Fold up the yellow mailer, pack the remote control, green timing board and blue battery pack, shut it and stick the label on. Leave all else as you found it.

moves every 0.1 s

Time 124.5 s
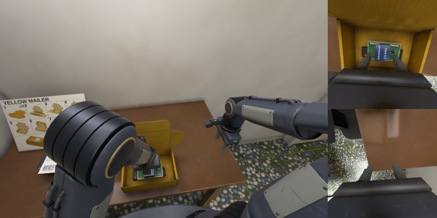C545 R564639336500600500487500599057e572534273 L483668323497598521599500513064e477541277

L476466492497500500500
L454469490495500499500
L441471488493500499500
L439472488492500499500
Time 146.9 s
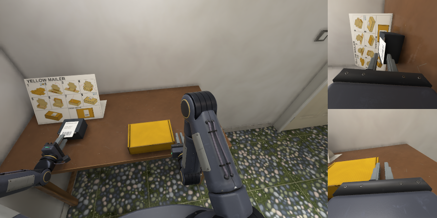C545 R522659365488514598599503512012e530577332 L363669367491518598502598483026e372591271

L500503513
L500500505
hold
L501499500
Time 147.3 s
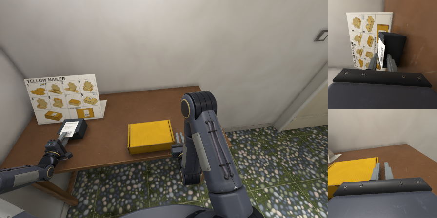C545 R522659365488514598599503512012e530577332 L363670371491518598502598482026e373593273

L502499499500500501474
hold
hold
hold
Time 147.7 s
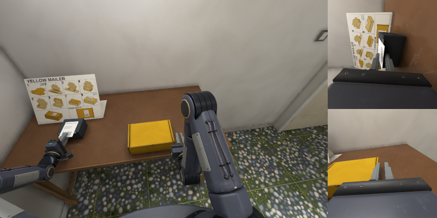C545 R522659365488514598599503512012e530577332 L363670371491518598501598482009e373593273

hold
hold
hold
hold
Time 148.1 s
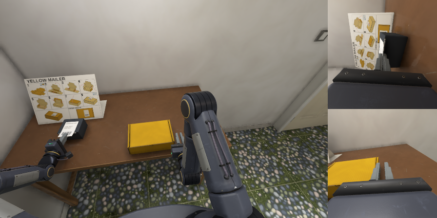C545 R522659365488514598599503512012e529577333 L363669371491516598501599484000e372593273

R500499501499498497500 L501502499
R499494509494490484500 L501496496
R497489518488482470507 L501489493
R496486520484479463500 L502479488
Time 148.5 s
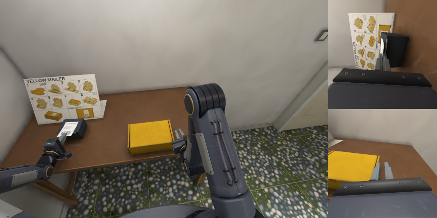C545 R521656370478529593593478529012e531565325 L363667370491517598501598483000e373590272

R496488517482480463500 L502474484
R494490514480481466500 L502469490e505474486
R493492513479482469500 L501464497
R490492513478482470500 L509459500
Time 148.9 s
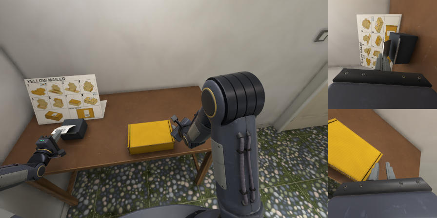C545 R518653376476559577567453557019e535544305 L363656367491518598501598482000e375580267

R488494511477482472500 L528457500
R485493510475482473500 L546455501
R484494509474481476500 L556455502
R483494508474480479500e511517527 L558457503
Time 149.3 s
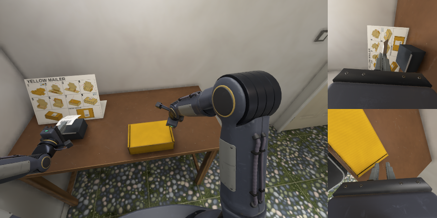C545 R510650382489590543526461588019e540542303 L381636368490518598501598482000e385563266

R482493508473478482500 L560459504500499500500
R479494506474478486500 L561463503
R475496505477478490500 L565466503
R475500503482481494500 L567474502501499500500
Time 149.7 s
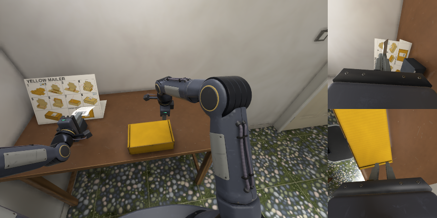C545 R501647385499600508492492599019e538553317 L406622369489518598502598482000e398550265

R484500500489488497500 L570485500e518492518
L569498498e512502529
L570508496e510511543
L569516495500499500500e513519555
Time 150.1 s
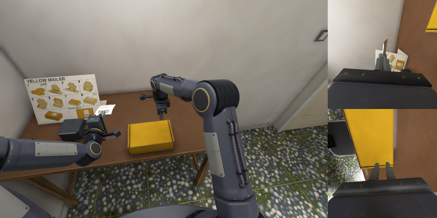C545 R498648385500600502485498599019e535558321 L434622368488517598502598483000e404549276

L567523495e519527563
L567527494500499500500e529533568
L564528493500499500500e537537566
L564530493e546541563
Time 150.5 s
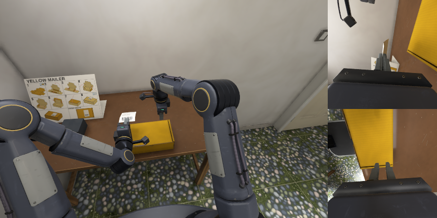C545 R498648385500600502485498599019e535558321 L461633366487518598502598482000e415561302

L564532495500499500500e554545557
L560534498e556546546
L553537503500499500500e552546536
L541536507e542541525
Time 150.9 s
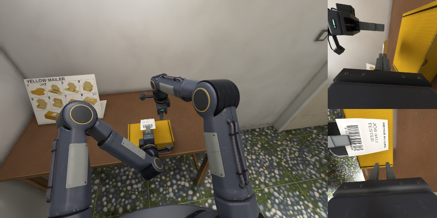C545 R498648385500600502485498599019e534558321 L484648366485518597502598482000e437580322

L523523506
L511511503
hold
L501501499
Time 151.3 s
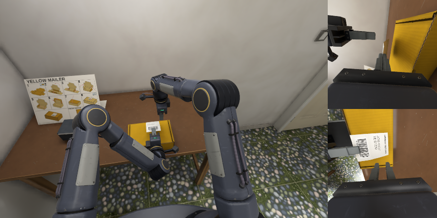C545 R498648385500600502485498599019e535558321 L488653368485518597502598482000e444587325

hold
hold
hold
hold
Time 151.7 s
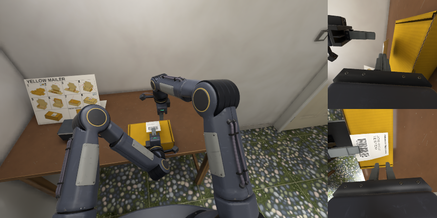C545 R498648385500600502485498599019e535558321 L488653368486518597502598482000e444587325

hold
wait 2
R488514497 L500512500
R478528496 L500525499501499500500
R478537496500499500500 L501531497e511528508
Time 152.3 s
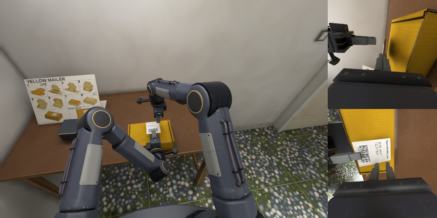C545 R493655384500600502485498599019e531561322 L488659368485517597502599483000e446591327

R488535498 L501526494e509525506
R496530498 L501515494e502515504
R499525498 Le499506502
R500517499
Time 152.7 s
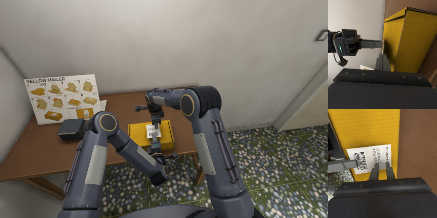C545 R491667384500600502484498599019e528567326 L488665366485517597502599483000e448598328

R501511499
R501508499
R500509499 L500499499500500500514
R500509499
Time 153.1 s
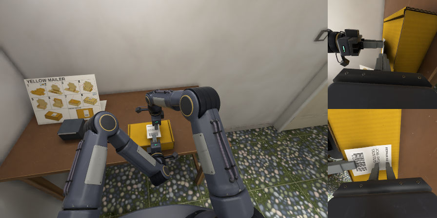C545 R491669384500600502484498599020e527569327 L488665367485518597502598482000e448598329

hold
hold
hold
hold
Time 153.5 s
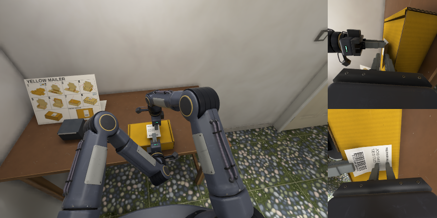C545 R491670384500600502484498599019e527569327 L488665367485517597502598483014e448598329

L500500498
L501500491
L503499483
L504498476
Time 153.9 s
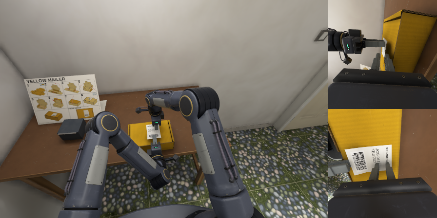C545 R491670384500600502484498599019e527569327 L489665362485517597502598483014e449598329

L501497474
L486493477
R500503499 L470487482e477488498
R498497499 L456479487e462478494
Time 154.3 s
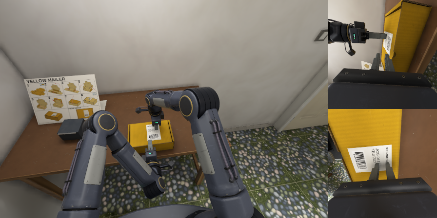C545 R490670384500600502484498599019e527569327 L482661354485518597502598483014e447597328

R493490498 L453475490500500500540e459471488
R482490496 L452472489500500500540e457465483
R474495494 L454473487500499500540e459466480
R479503495 L460478489500499500540e465470479
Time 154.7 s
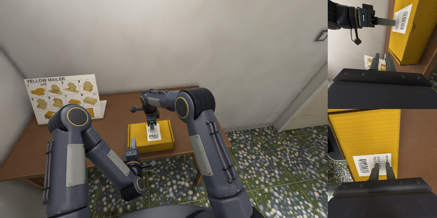C545 R483667383500600502484498599019e524569326 L463650349485518597503598482025e430584322

R488507497 L468483492500500500540e472475479
R497508499 L482491495500500500540
R500507499 L494496497501500500540
R501505499 L500499499501500500536
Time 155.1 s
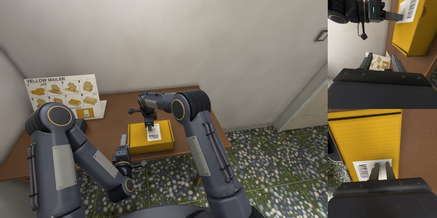C545 R481670382500600502484498599019e522571327 L456647348485517597503598483063e423577317

R501503499
R502497495
R503491488
R505490473
